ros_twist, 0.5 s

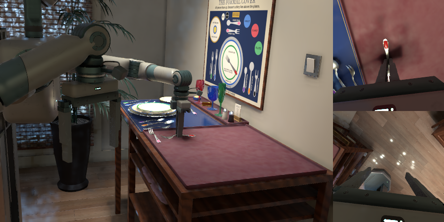R 274 -551 221, 0 0 -100, -77 -64 0, 128. L 641 126 22, 0 0 -100, 15 -99 0, 7. Base. Camera 305 -1357 532, 17 95 -26, 98 -17 4

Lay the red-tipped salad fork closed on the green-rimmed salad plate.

right_twist: {linear: {x: 0.000, y: 0.000, z: 0.000}, angular: {x: 0.00, y: 0.00, z: 0.00}}
right_gripper: {position: 0.128}
left_twist: {linear: {x: -0.009, y: 0.049, z: 0.076}, angular: {x: -0.01, y: 0.00, z: -0.10}}
left_gripper: {position: 0.000}
cmd_vel: {linear: {x: 0.000, y: 0.000}, angular: {z: 0.000}}
